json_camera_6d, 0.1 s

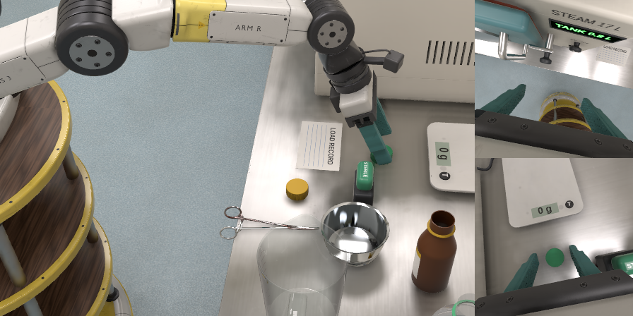R 254 -27 1198, 45 68 57, -15 69 -71, 62. L 29 -357 1259, 6 72 69, -16 69 -71, 110. Camera 861, -6 -72 -69
{"right": {"position": [0.254, -0.027, 1.198], "rotation": [0.878, -0.233, -0.419, -0.153, 0.692, -0.705], "gripper": 0.062}, "left": {"position": [0.029, -0.357, 1.259], "rotation": [0.986, 0.066, -0.152, -0.155, 0.691, -0.706], "gripper": 0.110}}

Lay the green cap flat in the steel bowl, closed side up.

{"right": {"position": [0.254, -0.020, 1.205], "rotation": [0.875, -0.238, -0.422, -0.153, 0.691, -0.707], "gripper": 0.062}, "left": {"position": [0.029, -0.357, 1.259], "rotation": [0.986, 0.066, -0.153, -0.155, 0.692, -0.705], "gripper": 0.110}}
